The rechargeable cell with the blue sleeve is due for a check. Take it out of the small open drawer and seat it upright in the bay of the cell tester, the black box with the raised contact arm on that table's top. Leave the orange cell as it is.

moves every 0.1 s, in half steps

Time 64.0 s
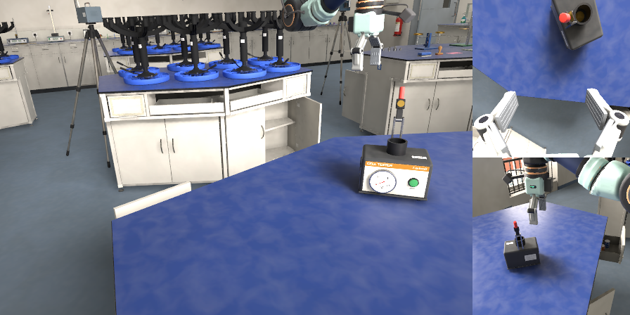C523 R587542480504600497433500426096e555510547

hold
B504499495
B513496481
B525491463
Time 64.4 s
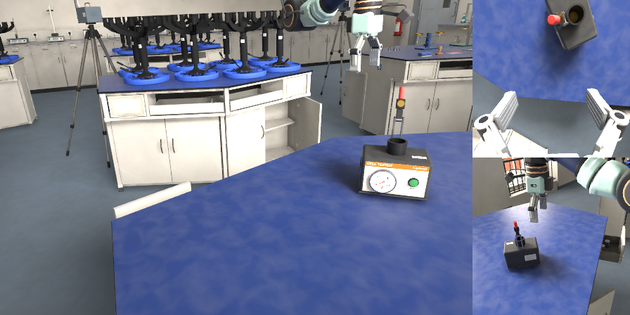C523 R584542474504600496430500429096e555510545

B535487448
B541485440
B542485438
B538487443
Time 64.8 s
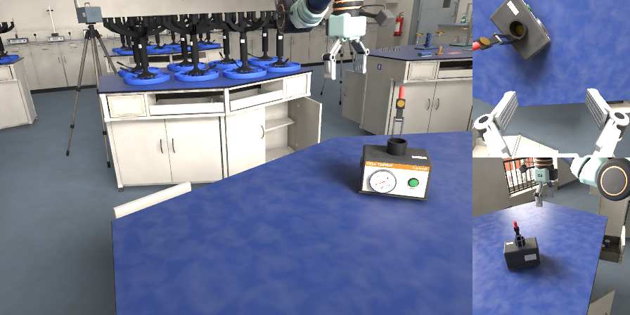C523 R563542449503600496418500442096e548510525

B529490456
B518494473
hold
hold
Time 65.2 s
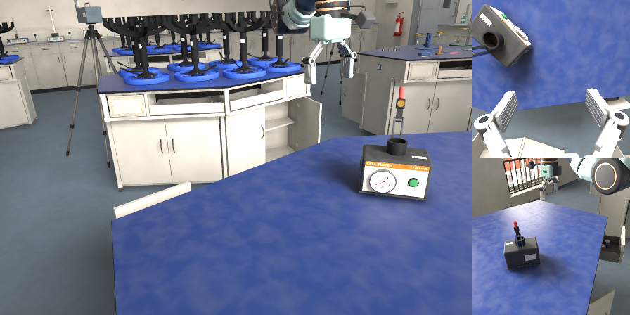C523 R554542441503600496415500448096e543510515

B500500500
R498504499
R499512497e500512500
R501524503e501526498
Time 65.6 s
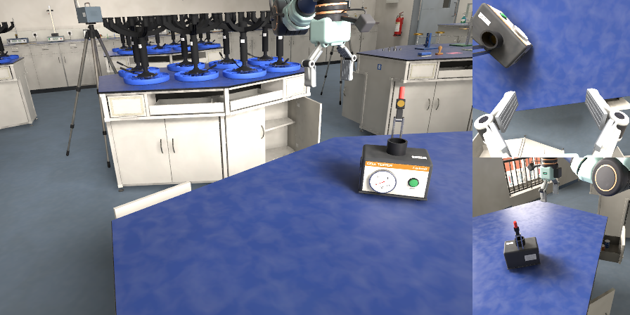C523 R554544441503600496415500448096e543510515

R500534500e501536498
R500542500e500540500
R500552500e499544502
R500550500e499544502
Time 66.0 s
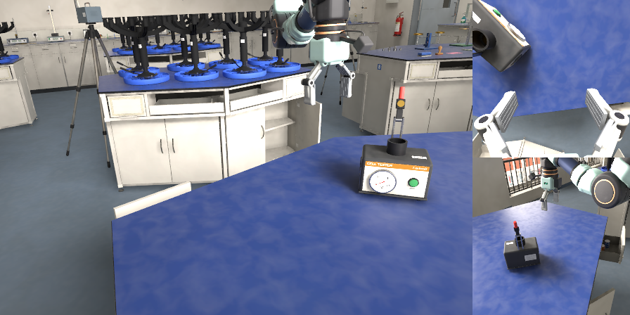C523 R554554441503600496415500448096e543519515

R500542500e500540500
R500540500e500540500
R500540500e500540500
R500540500e500542500
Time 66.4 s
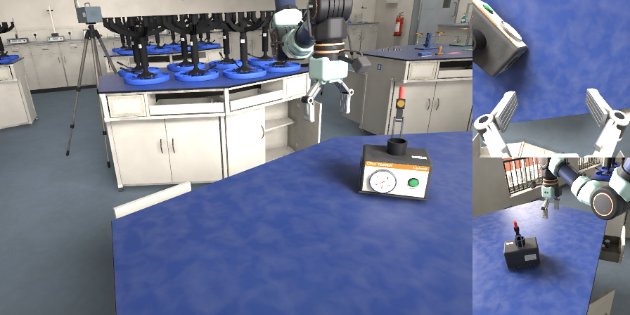C523 R554563441503600496415500448096e543528515

R500540500e500540500
R500542500e500540500
R500538500e500538500
R500538500e500540500
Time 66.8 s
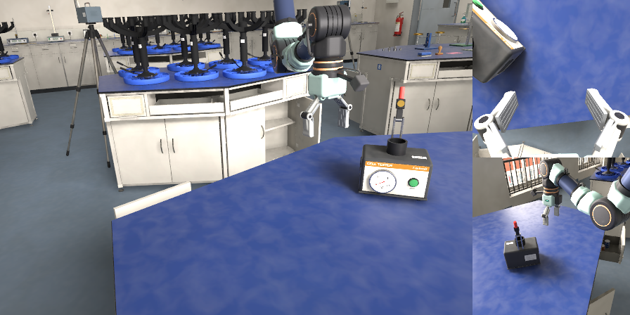C523 R554572441503600496415500448096e543537515

R500540500e500542500
R500540500e500542500
R500538500e500540500
R500542500e500540500
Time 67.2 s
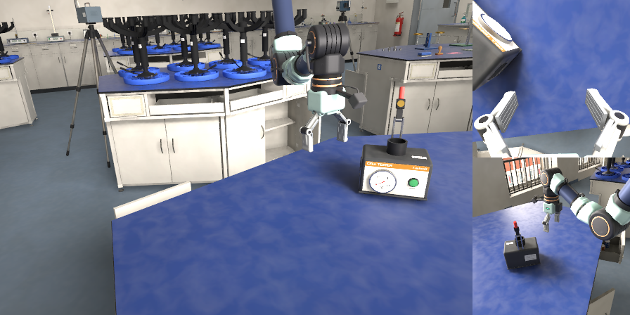C523 R554581441503600496415500448096e543546515

R500540500e500540500
R500538500e500540500
R500536500e501540498
R500530500e499538496
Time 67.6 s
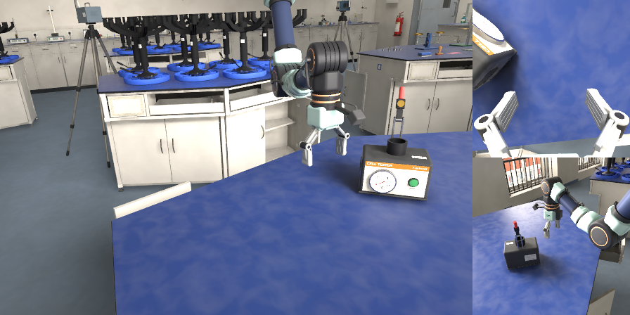C523 R554589441503600496415500448096e543555515

R500520500e499530496
hold
hold
hold
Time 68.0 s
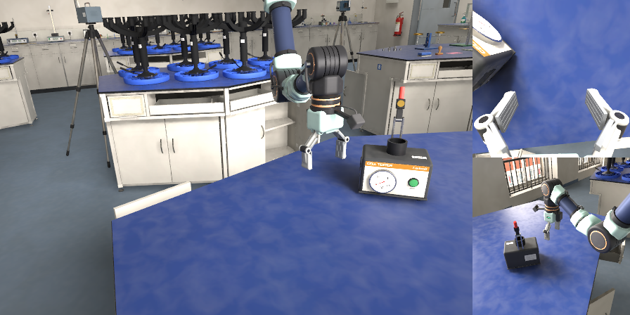C523 R554591441503600496415500448096e543559515

hold
hold
R480504502498504499500
R459508503496508501500
R432514507493512502500
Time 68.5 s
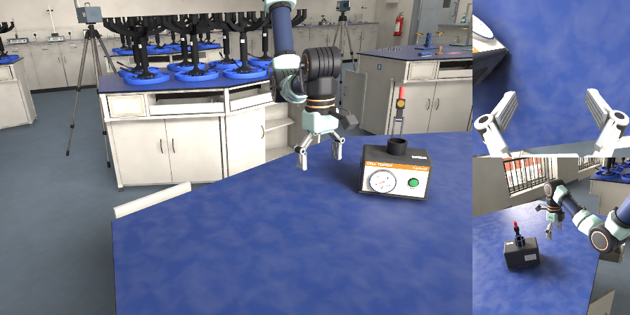C523 R552591441503600495413500450096e541559516

R415514510491516501460
R401514512489520501460
R397514513489520501460
R396512515489520503460
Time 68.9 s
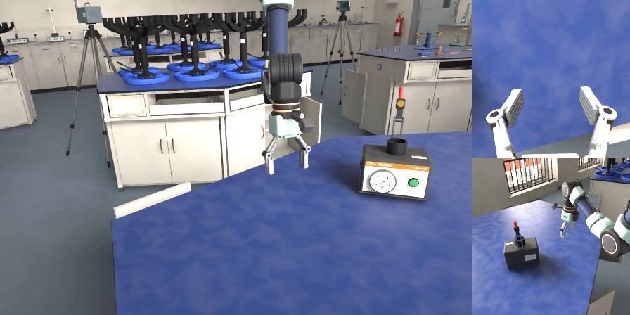C523 R529595443501599487407496463075e535562523

R396510516489520503500
R393506518489520501500
R395504518487520500500
R397500519487520500500
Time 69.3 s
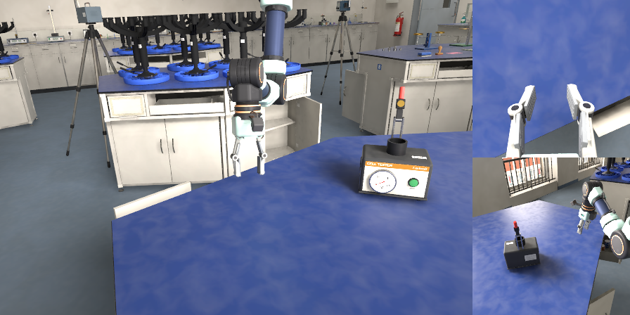C523 R507596447499598478403494478048e530564529

R398498522489520501500
R396496523489520501500
R398494523487520500500
R396492527488520498500
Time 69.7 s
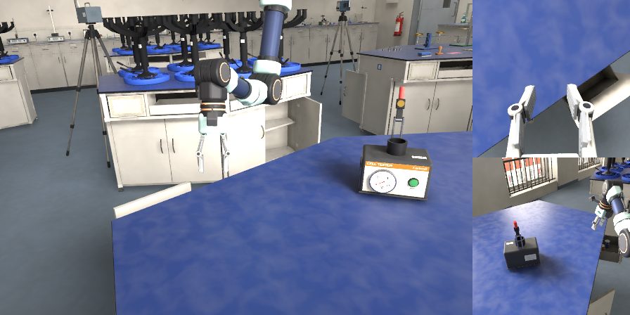C523 R484595452496595470400494493048e524564532

R398494528488520498500
R401506527486520498500
R408524525486520498500
R431556513489520496500
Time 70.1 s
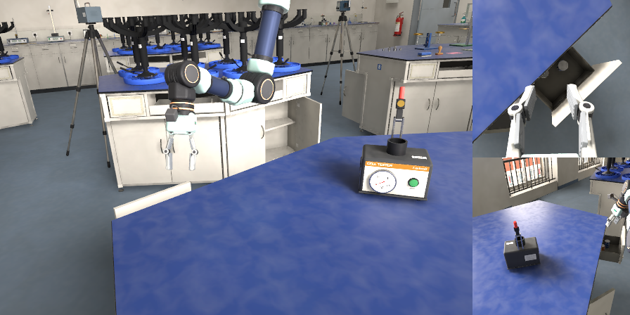C523 R463597457494592461400497508048e518563533

R459584497489518496500
R481598481490514497500
R492598472
R493594462497502501500
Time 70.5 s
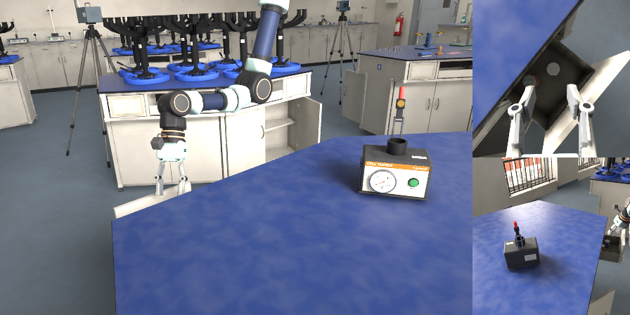C523 R456617455493590457402501518048e516562533

R496582461
R497564470
R499544479
R502522488
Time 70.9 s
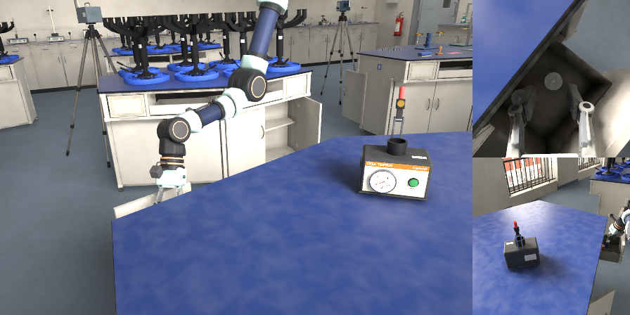C523 R455631448493590456402501518048e511559527

hold
hold
R500500500
R499502497
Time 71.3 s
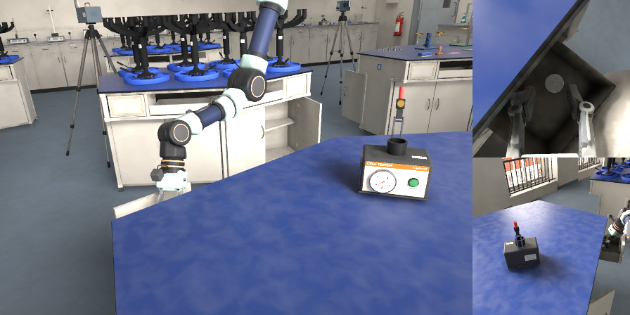C523 R456632448492589456402500518048e511559526

R496510494499502502500
R491520489
R492526487
R492526485
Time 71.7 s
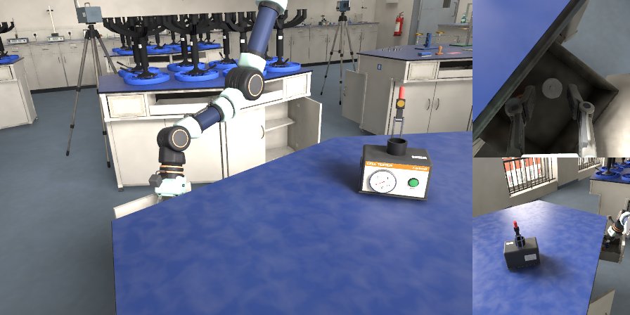C523 R454636445491589456402500519048e509557523

R497522489
R499518491
R499510496
hold
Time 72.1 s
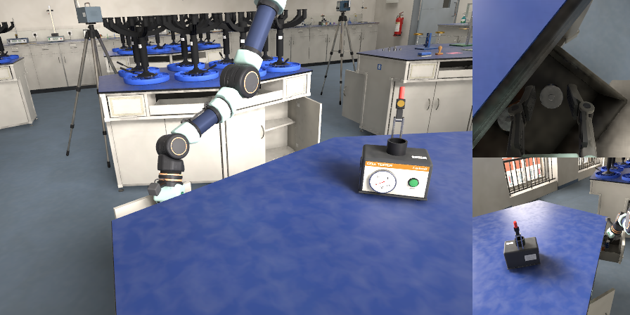C523 R453640443491589456402500519048e506554520

R500500500
R500500500500500500471
hold
R500500500
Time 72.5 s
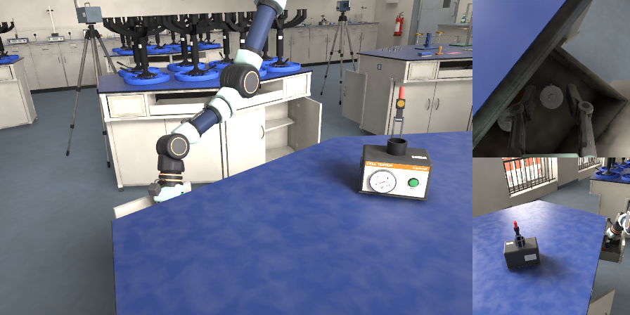C523 R454640443491589456402500519041e506554520

hold
hold
hold
hold
hold
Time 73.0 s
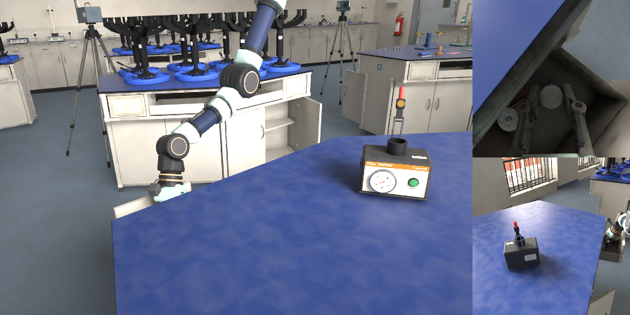C523 R454640443491589456402500519032e506554519

R500486506
R502470513
R505460523
R505452525
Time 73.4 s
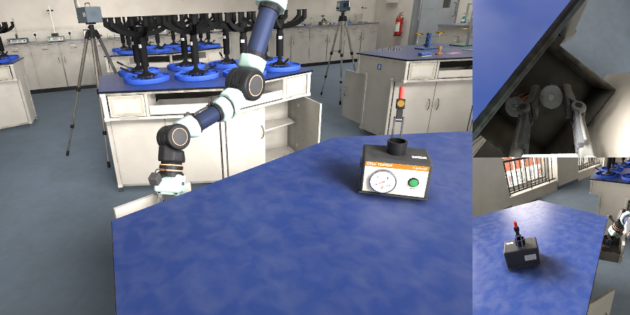C523 R454633447491589456402500519032e509558524

R505450525
R505452523
R505460518
R502470513
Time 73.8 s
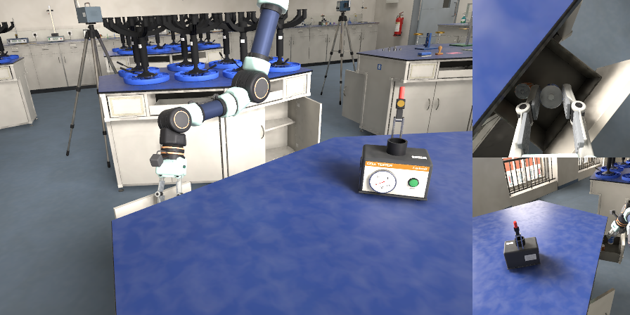C523 R455623452491589456402500519032e514561530

R502482507
hold
hold
hold
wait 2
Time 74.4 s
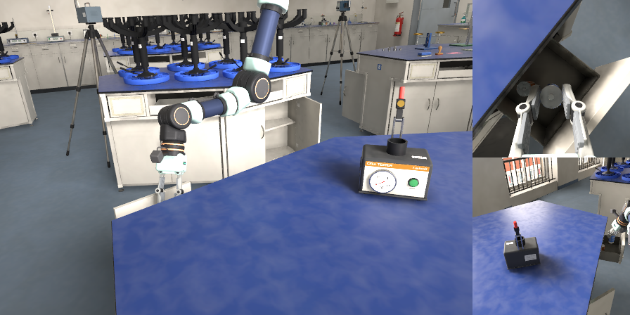C523 R455622452491589456402500519032e515562531

R498496499
R498486499e500488500
R500474500e500474500
R500462500e500462500
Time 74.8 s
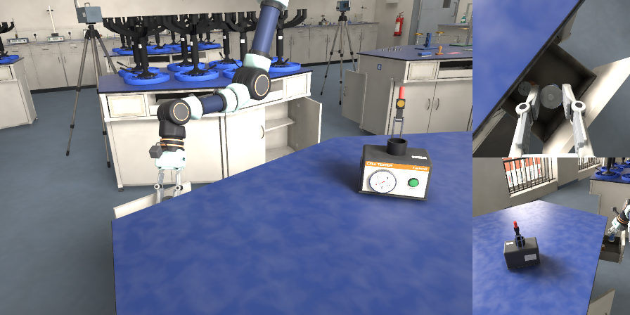C523 R455618452491589456402500519032e515559531

R500452500e500458500
R500448500e500458500
R500454500e500460500
R500460500e500460500
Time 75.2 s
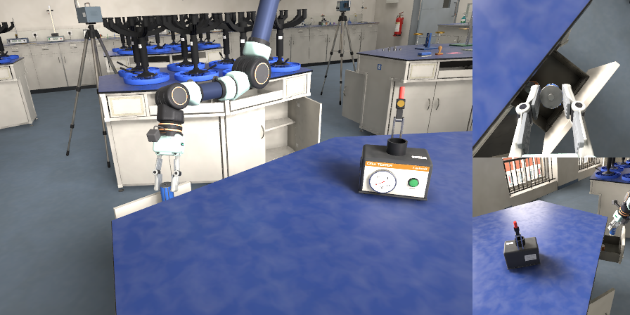C523 R455607452491589456402500519032e515550531

R500462500e500460500
R500460500e500458500
R500458500e500458500
R500458500e500460500
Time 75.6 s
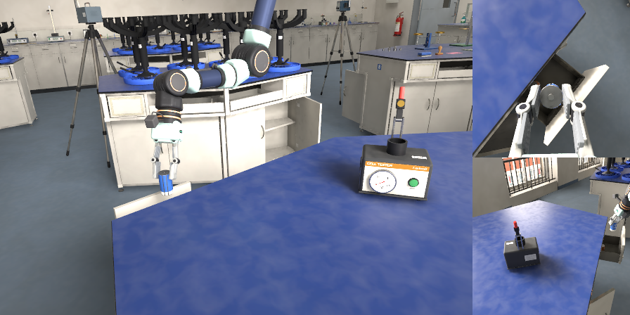C523 R455598452491589456402500519032e515541531

R500458500e500460500
R500460500e500458500
R500460500e500458500
R500460500e500460500
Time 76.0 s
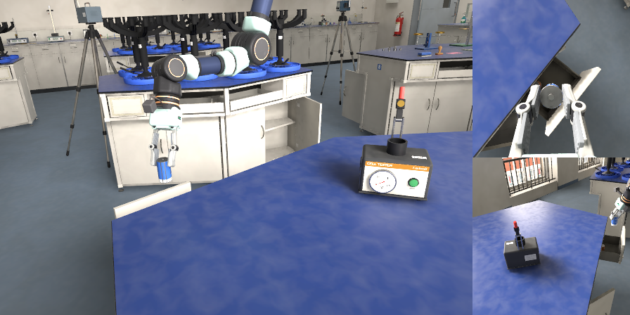C523 R455589452491589456402500519032e515532531

R500464500e500460500
R500472500e498460499
R500484500e498474499
hold
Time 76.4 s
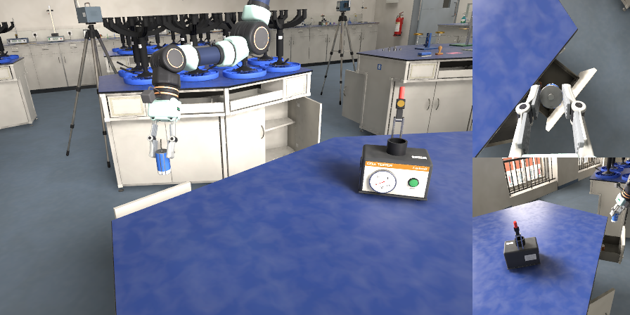C523 R455585452491589456402500519032e515524531

hold
hold
hold
R503484505502494501500
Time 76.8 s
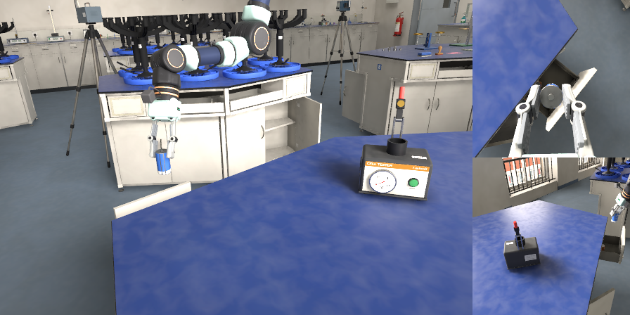C523 R455584452492589456402500518032e515524531

R510472508505488504500
R529476501508480507500
R547484492512474508500
R557492487513470506500
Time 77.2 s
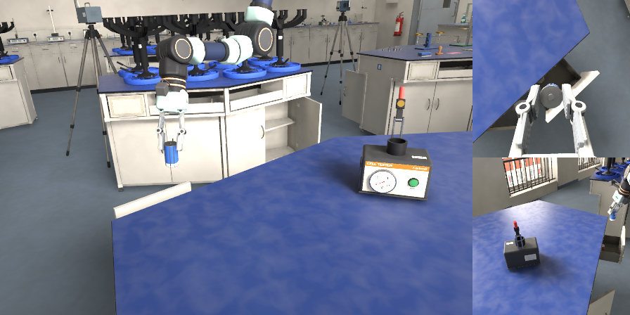C523 R463580452493592461400493502032e517525532

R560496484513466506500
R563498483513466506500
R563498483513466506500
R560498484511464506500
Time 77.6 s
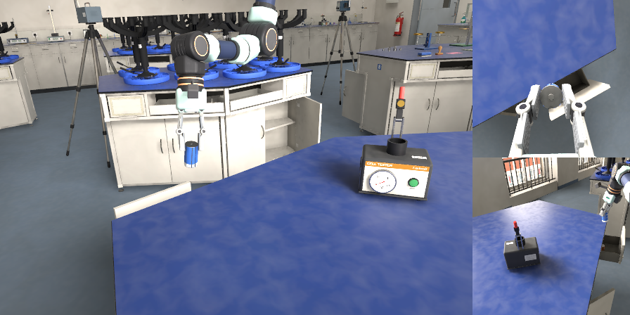C523 R476579449497595469404489475032e521526530

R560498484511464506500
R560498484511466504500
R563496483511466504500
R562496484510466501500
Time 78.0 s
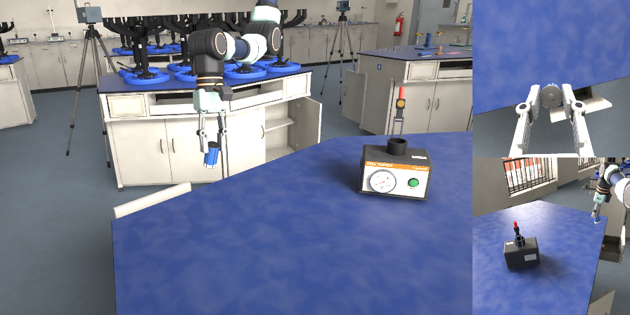C523 R488579446500597476412489453032e524525527

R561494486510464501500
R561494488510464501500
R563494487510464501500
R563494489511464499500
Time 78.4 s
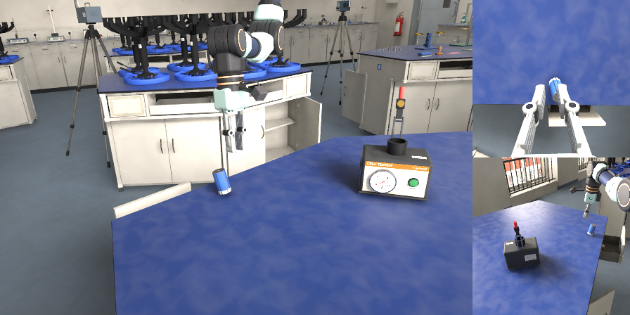C523 R502578443504599484429492430019e526524524

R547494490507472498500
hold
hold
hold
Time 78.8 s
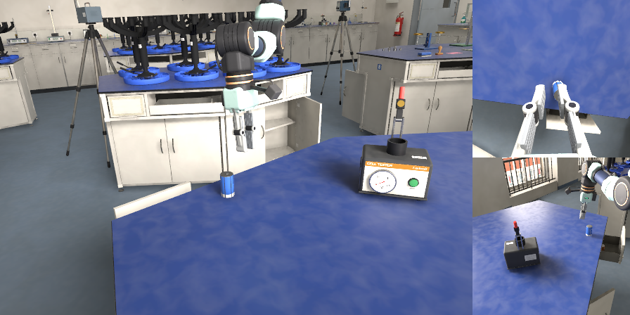C523 R508577442507599488438495422019e527524522

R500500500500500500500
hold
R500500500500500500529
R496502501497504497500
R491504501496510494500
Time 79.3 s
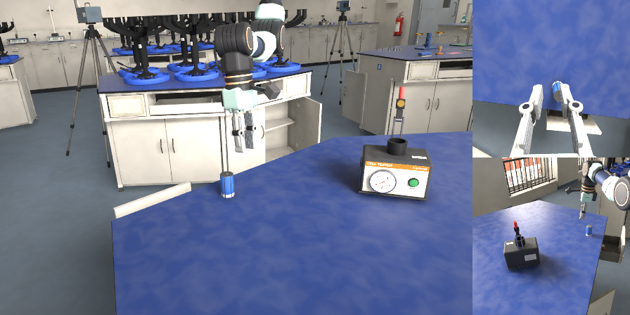C523 R507578442508599486436494423032e527524522

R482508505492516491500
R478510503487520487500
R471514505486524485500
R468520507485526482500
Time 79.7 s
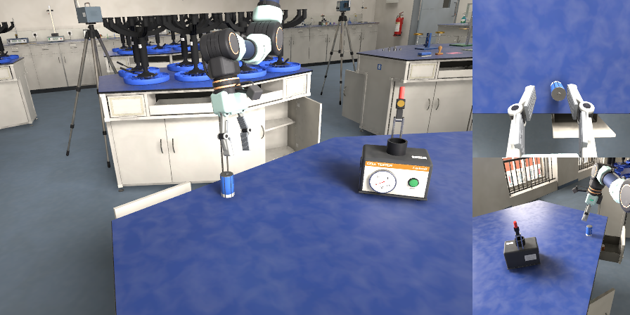C523 R502580443515596476424495435048e525525526

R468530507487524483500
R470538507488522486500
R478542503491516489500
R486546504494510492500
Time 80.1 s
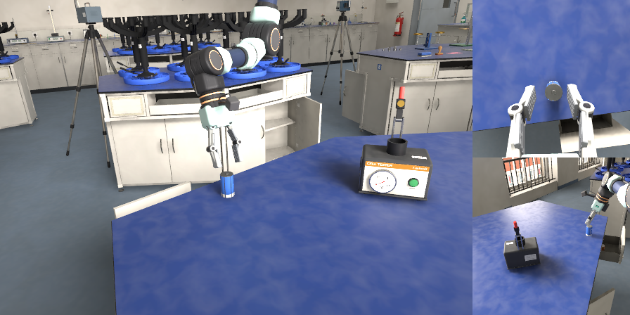C523 R496589444521592467416500447048e523526529

R494544500
R497538501498502499500
R500530500
R500526500
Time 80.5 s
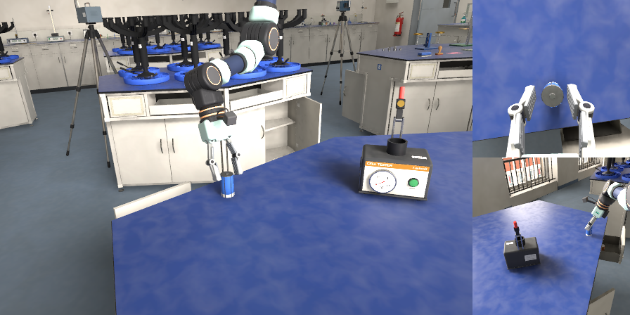C523 R496596444522591465415500448048e522525528

R500516500
hold
hold
R500500500500500500471
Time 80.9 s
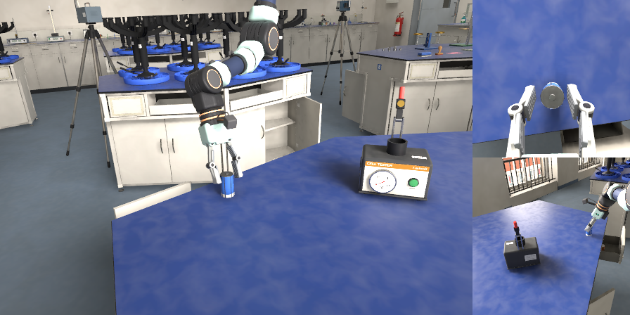C523 R496598444521591465415500448048e522525527

hold
hold
hold
hold
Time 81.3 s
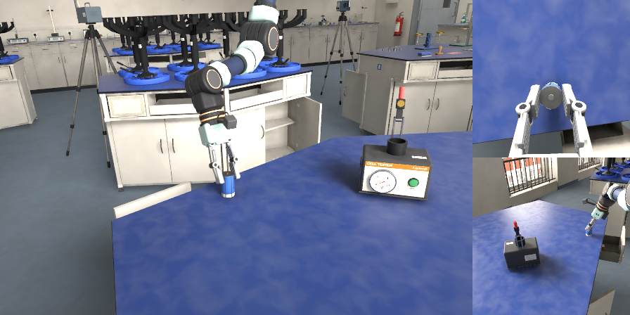C523 R496598444521591465415500448032e522525527

hold
R500482500
R500462500
R500448500501498503500
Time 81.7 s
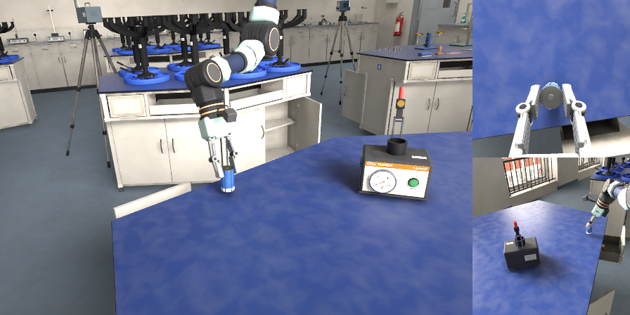C523 R496593444521591465415500448032e522525528

R503440499501492503500
R514440496503480505500
R525444494506470508500
R543460491506466508500
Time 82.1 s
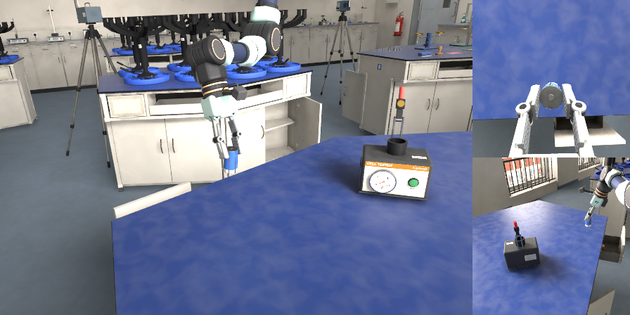C523 R500581443521593471424497435032e523525528

R556472489506464508500
R566478490506462508500
R567480488504462506500
R567482488504462506500
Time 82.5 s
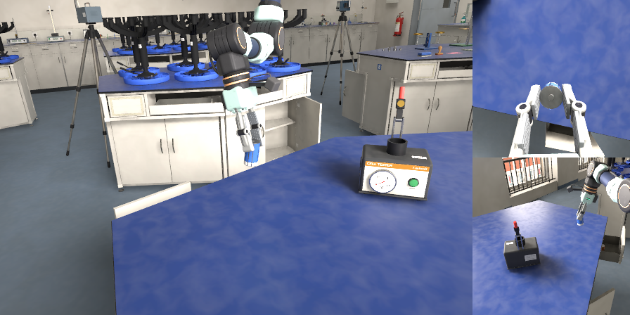C523 R514576441522596481446496416032e527525525

R567484488504462506500
R566486490505462504500
R564486489506462502500
R566484490506462502500
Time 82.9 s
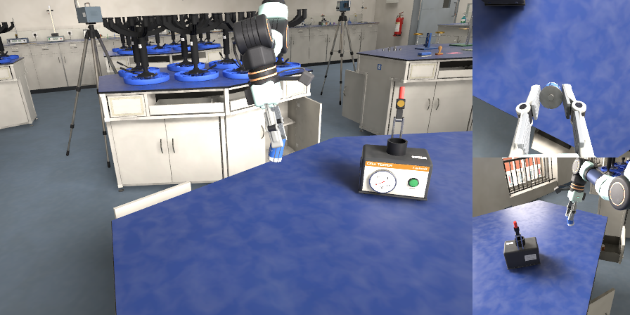C523 R528573439523597491472498404032e530523520

R566484490504462501500
R566484490504462499500
R566484490505462497500
R564484489505464497500
